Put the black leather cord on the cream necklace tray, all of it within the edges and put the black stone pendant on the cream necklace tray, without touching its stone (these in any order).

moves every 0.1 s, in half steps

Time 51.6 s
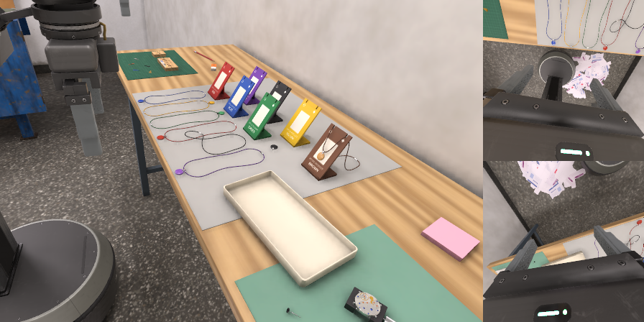C535 R451557346500600500468500595110e400474313 L427539470500600500532500405110e366450500

hold
hold
R501498497502498499500
R501498493504496499500
R502498488506494498500
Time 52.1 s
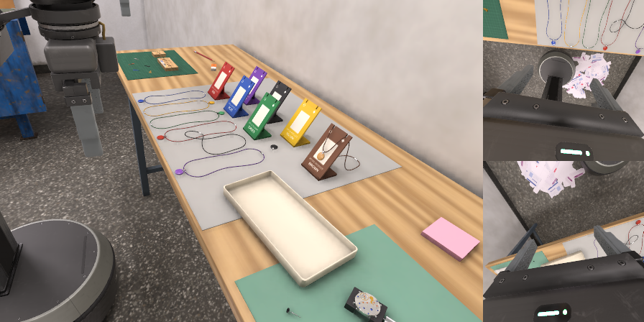C535 R451556345501600502466499594110e399475312 L427539470500600500532500405110e366450500

R502500484509492496500e484510481
R503500481511490496500e477514475
R504500477515486494500e473520470
R505502474517482493500e471528464
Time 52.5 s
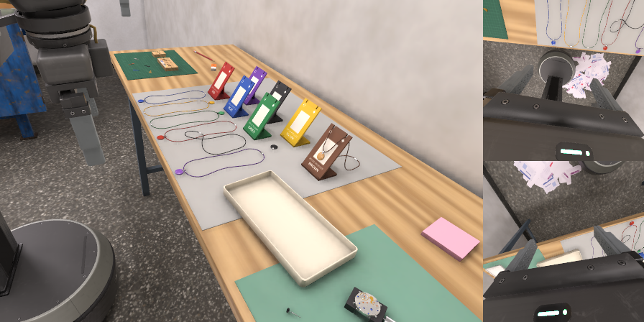C535 R452556341503599510459492591110e395477307 L427539470500600500532500405110e366450500

R508504471520480490500e469534461
R510508472521476487500e468540459
R512510471524472484500e468548457
R513516473525468481500e468556457
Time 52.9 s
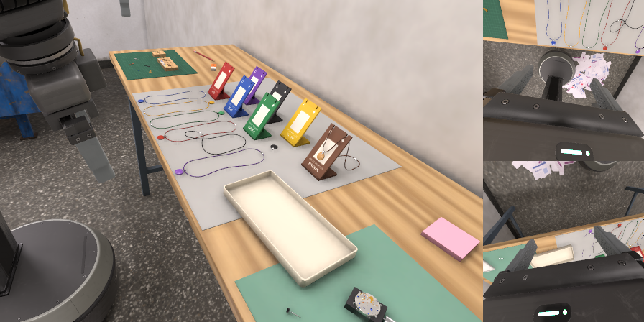C535 R454558335509596526443483581110e389485299 L427539470500600500532500405110e366450500

R515520477526466479500
R519524482526462474500
R523528489527458470500
R527532498527456466500
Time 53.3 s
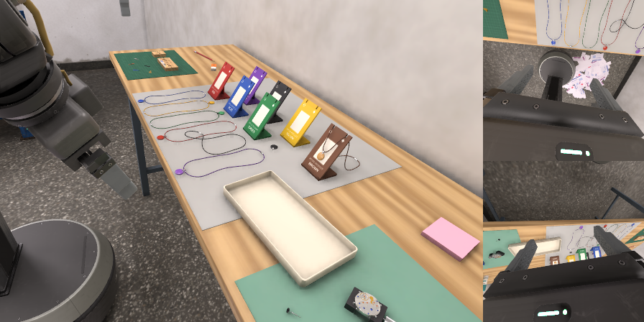C535 R457562332515589543424482563110e384498291 L427539470500600500532500405110e366450500

R533536506526454462500e498586473
R538538519523452456500e506592478
R544538530521448451500e521596487
R549536543520446447500e531586496
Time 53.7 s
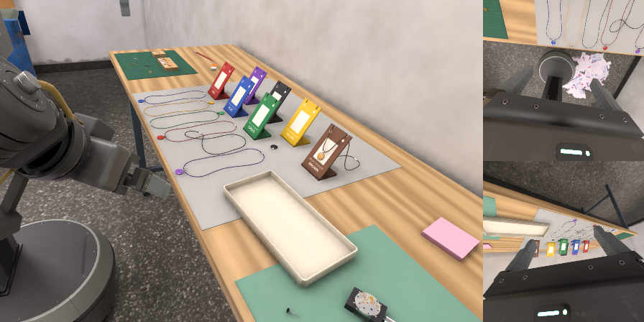C535 R465570336521573565404502529110e386515287 L427539470500600500532500405110e366450500

R556532553518446443500e544582508
R560526564515446440500
R565516575511446435500e561566523
R563510583508446432500e566552532
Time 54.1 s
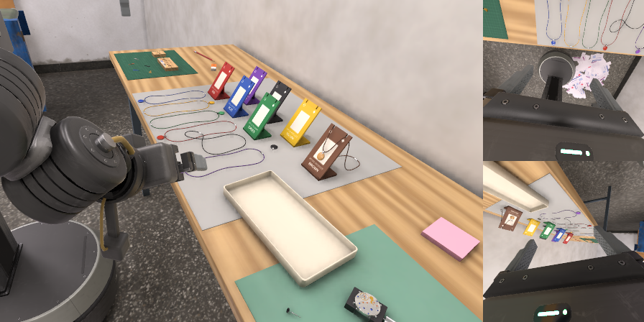C535 R477575349521557579408539495110e396530290 L427539470500600500532500405110e366450500

R566502590505446427500e569538539
R564498597499444423500e577528547
R564494601494444421500e579510552
R560492601489446418500e575498554
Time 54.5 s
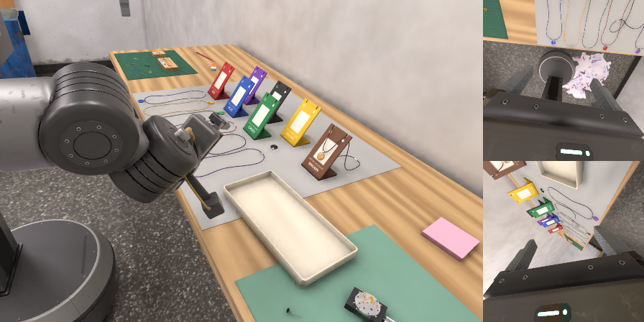C535 R489574368516548586446577466110e411536299 L427539470500600500532500405110e366450500

R553492595485448420500e569488554
R544494590481450419500e563482550
R540496585477450421500e556476555
R537496578474452424500e553468552
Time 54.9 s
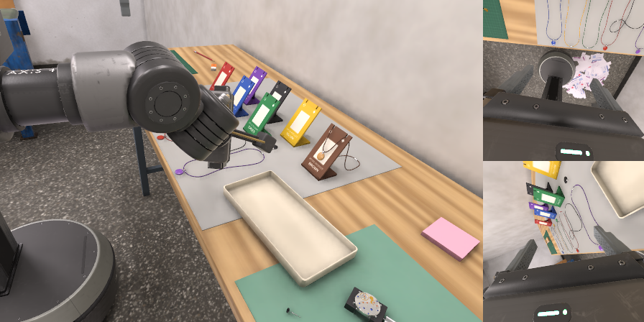C535 R497573383513551585499586449110e423533309 L427539470500600500532500405110e366450500

R536494570473454427500e548464550
R533490560474456429500e537462545
R530488553473456433500e535460544
R529486545473458438500e530458544
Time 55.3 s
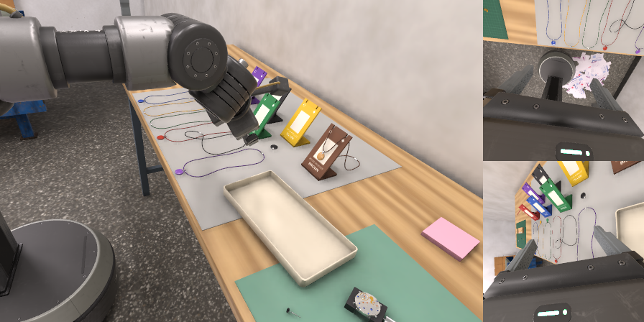C535 R504572395514559580552564443110e432525319 L427539470500600500532500405110e367449500

R528484538473462442500e524458540
R528482532475466448500e520460533
R524482527477468453500e516462530
R521482520479472459500e513466527
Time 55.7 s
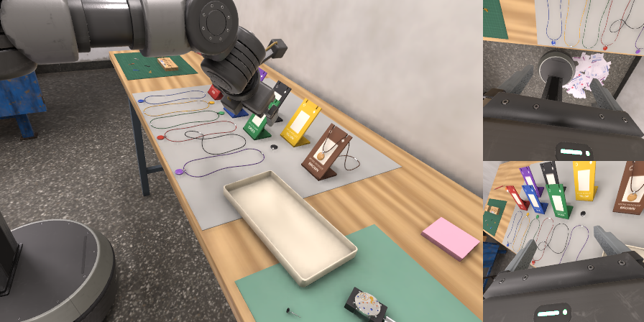C535 R510568402519567572585527454110e436518326 L427539470500600500532500405110e366450500

R519482516481474462500e510468526
R516484513484478470500e506470519
R513486510486482475500
R509488507491488482500
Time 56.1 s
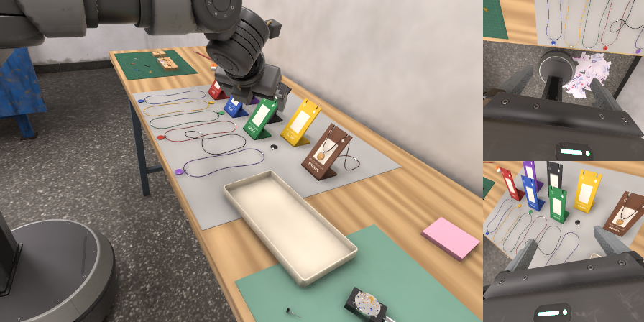C535 R512566404522570568593507464110e437512330 L427539470500600500532500405110e366450500

R506492504493492488500
hold
R502498499
hold
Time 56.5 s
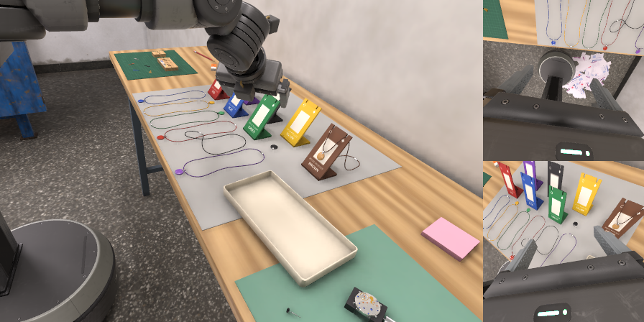C535 R513565404523571567594500467110e438511331 L427539470500600500532500405110e366450500

hold
hold
R509514512499500498460
R520532524499500498460
R535558540500500500460
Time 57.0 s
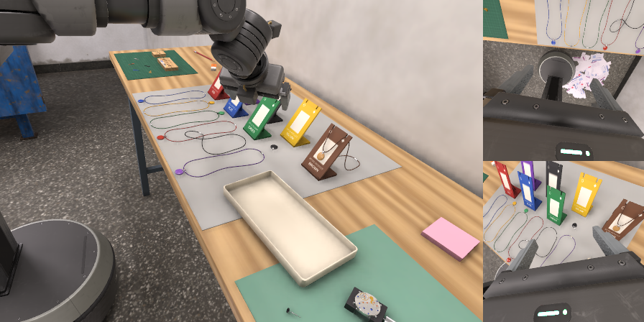C535 R515567406524571567594500467106e439512333 L427539470500600500532500405110e366450500

R546572551500500500460
R551586557500500500460
R549590558499500498460
R543594549499500498471
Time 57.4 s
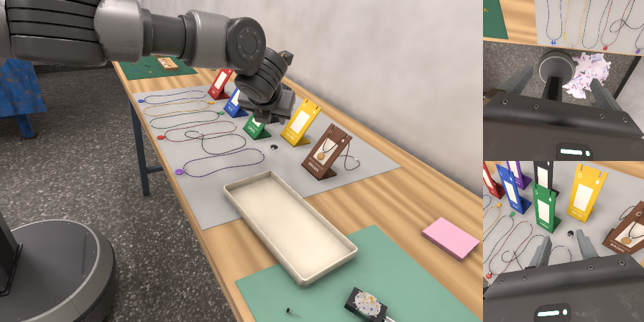C535 R525585418523571567595500468041e447521348 L427539470500600500532500405110e366450500

R535592540
R522578523
R509562512502502499500
R503534501
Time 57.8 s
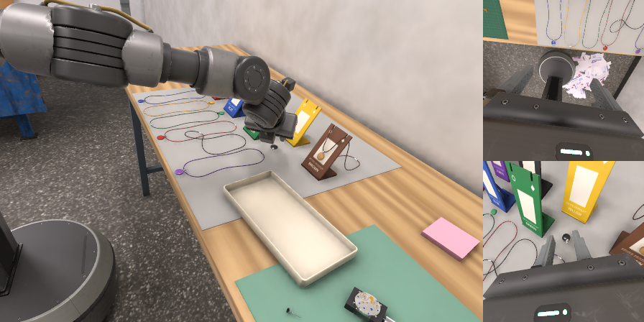C535 R529599422523571567594500467034e450532360 L427539470500600500532500405110e366450500

hold
hold
hold
hold
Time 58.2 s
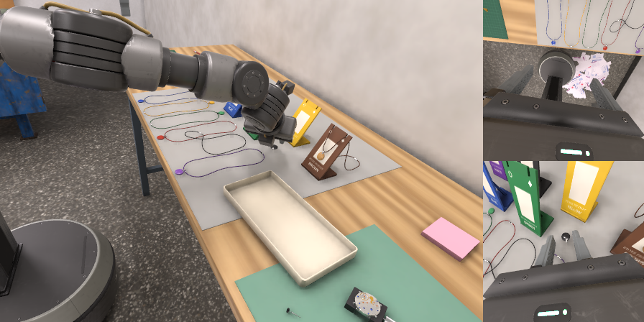C535 R529600422524570567594500467034e450533359 L427539470500600500532500405110e366450500

hold
hold
R501512497500500500489
R503522497500502500500
R501528497
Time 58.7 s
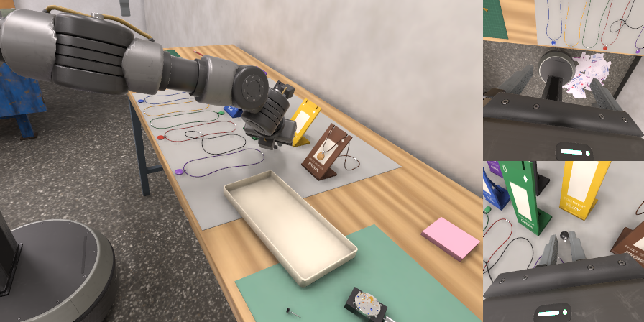C535 R529602422524570567594500467023e450535360 L427539470500600500532500405110e366450500

R502522499
R500518500
R500514500
hold
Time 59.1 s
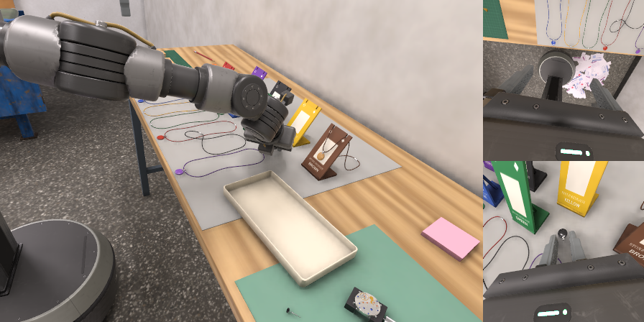C535 R529606421524570567594500466023e450537361 L427539470500600500532500405110e366450500

hold
hold
R498502501
R498504501
hold
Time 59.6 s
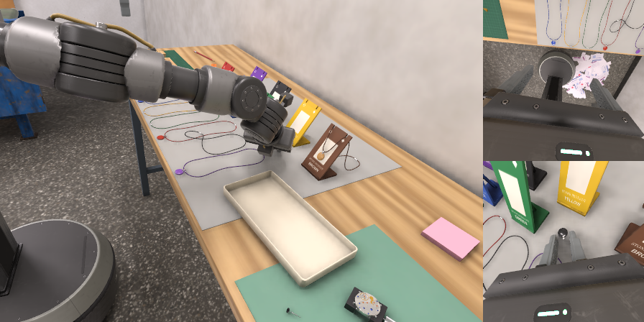C535 R529606421524570567594500466023e450538361 L427539470500600500532500405110e366450500

R501502502
hold
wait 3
R501498502
hold
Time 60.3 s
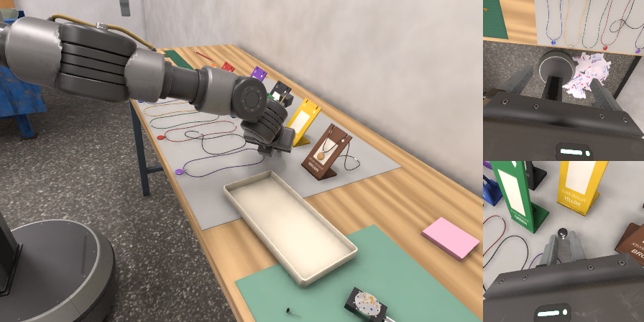C535 R529607422524570567594500466023e450538361 L427539470500600500532500405110e366450500

hold
hold
R500498500500500500496
hold
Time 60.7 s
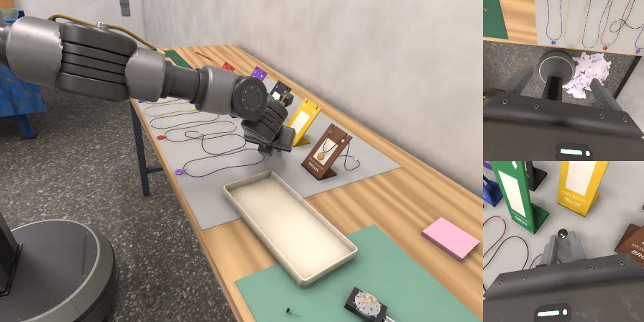C535 R529606422524570567594500466019e450538362 L427539470500600500532500405110e366450500

hold
R500500500500500500496
hold
R498500501500500500496
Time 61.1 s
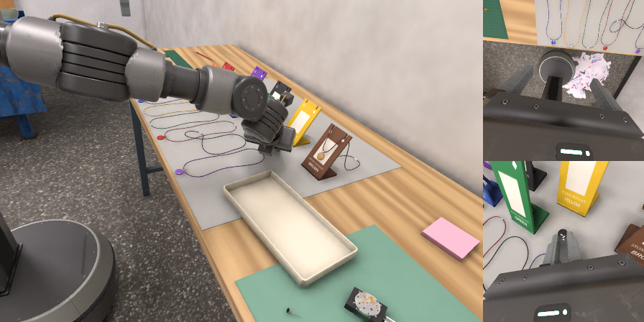C535 R529606422524570567594500466011e450538362 L427539470500600500532500405110e366450500

hold
R500500500500500500497
hold
R500500500500500500497
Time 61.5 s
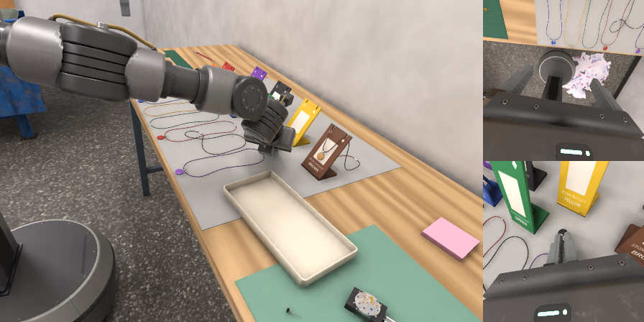C535 R529606422524570567594500466003e450538362 L427539470500600500532500405110e366450500

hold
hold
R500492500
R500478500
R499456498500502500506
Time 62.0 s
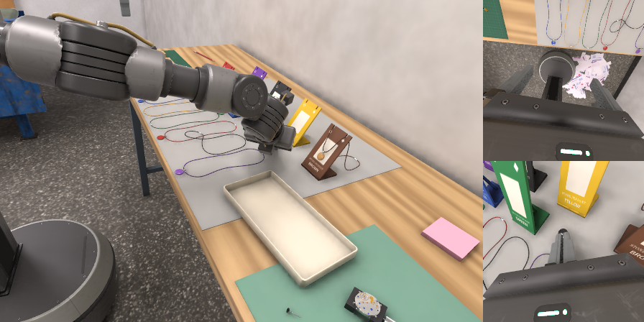C535 R530605422524570567594500466002e450537361 L427539470500600500532500405110e366450500

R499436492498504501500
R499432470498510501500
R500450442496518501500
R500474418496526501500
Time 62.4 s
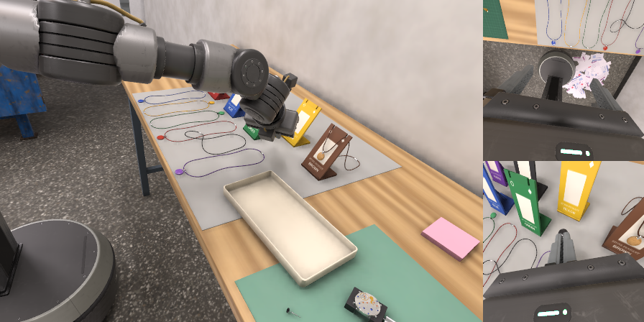C535 R530594417528571564592499460003e448529353 L427539470500600500532500405110e366450500

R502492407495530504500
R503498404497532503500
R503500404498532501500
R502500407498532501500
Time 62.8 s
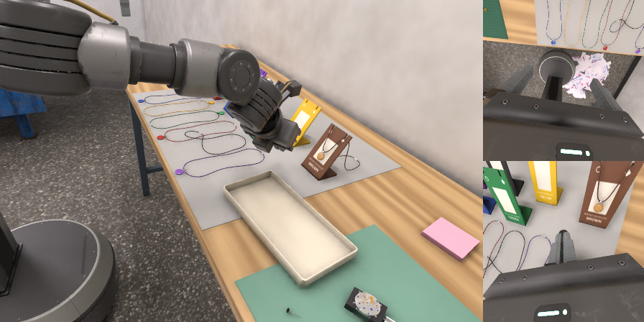C535 R530593399540573556581500442003e444527339 L427539470500600500532500405110e366450500

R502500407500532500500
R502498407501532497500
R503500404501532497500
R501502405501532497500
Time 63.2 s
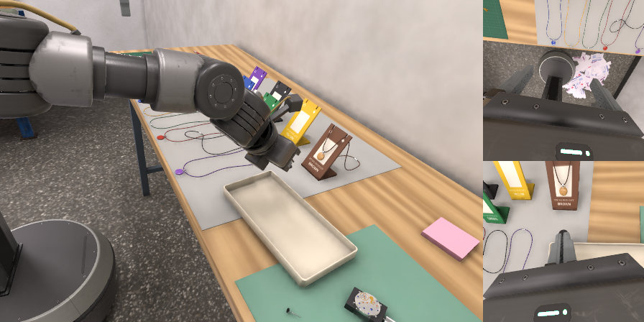C535 R530593383550573547569499428003e437527327 L427539470500600500532500405110e366450500

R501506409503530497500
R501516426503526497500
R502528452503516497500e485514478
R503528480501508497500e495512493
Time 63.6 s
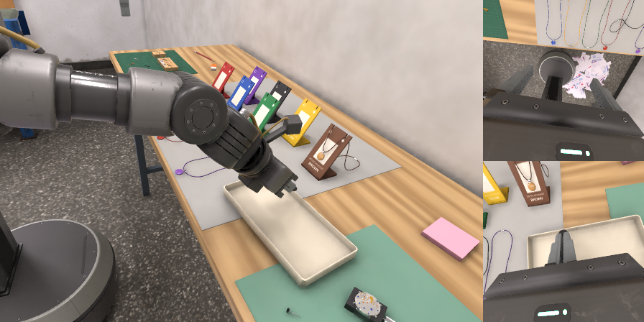C535 R531595367559571538555500416003e432530319 L427539470500600500532500405110e366450500

R501520493e497508499
Re500502500
hold
hold
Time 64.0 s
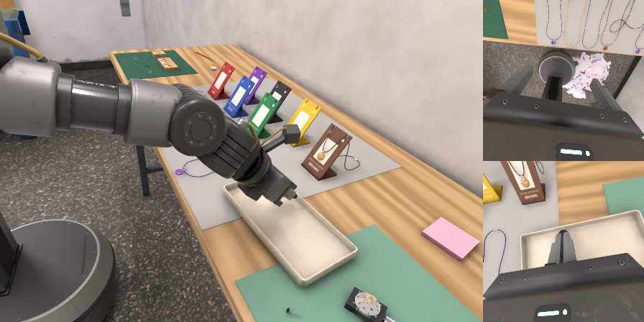C535 R531598365561570537553499415003e432530319 L427539470500600500532500405110e366450500

R498512501500500500490
R498526501
R500534500
R500528500
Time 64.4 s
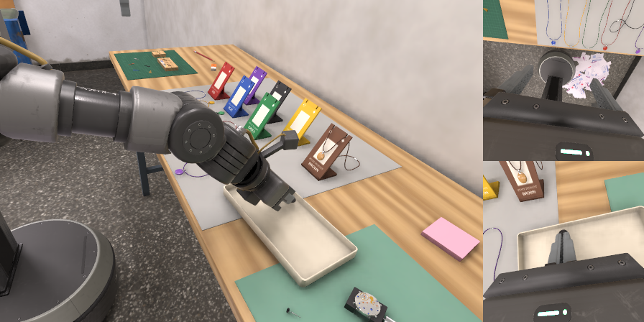C535 R531601365561570537553499415002e432532320 L427539470500600500532500405110e366450500

R500522500
R498516501
hold
R500504500500500500513
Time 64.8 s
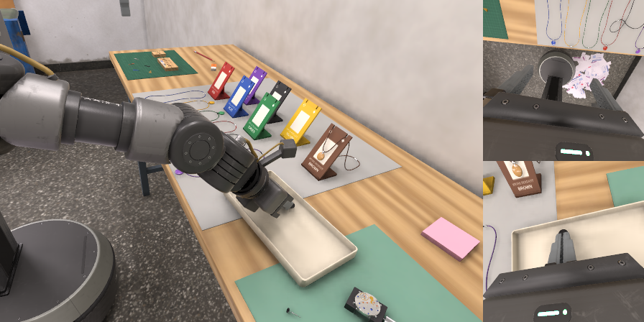C535 R531605365561570537553499415002e433534320 L427539470500600500532500405110e366450500

R500502500
hold
hold
hold
hold
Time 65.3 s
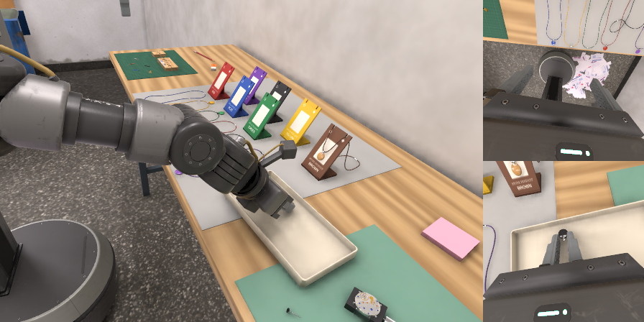C535 R531605365561570537553500415015e433534320 L427539470500600500532500405110e366450500

hold
R500486500
R499470503
R494444507501502502500
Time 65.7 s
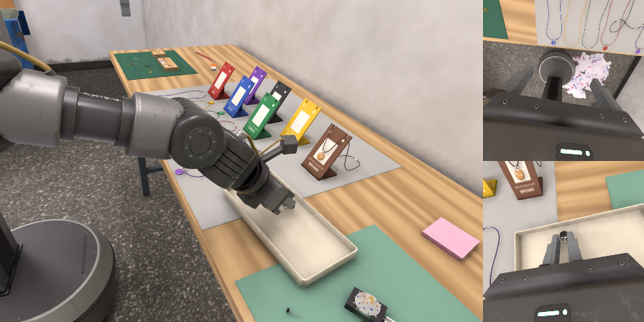C535 R531602366561570537553500415015e432533320 L427539470500600500532500405110e366450500

R485432517501504508500
R468438543502510516500
R447462573502516527500
R433486591501522534500e522464534
